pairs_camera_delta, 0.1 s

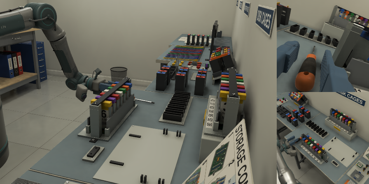R -93 -11 1308, 94 19 -29, -33 25 -91, 44. Base. Camera 1343, 2 -94 -34

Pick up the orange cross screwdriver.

position x=+0 y=+2 z=+0 rotation rx=+0.0 ry=-0.3 rz=+0.0 | base forward=+0 left=+0 turn_left=+0.0
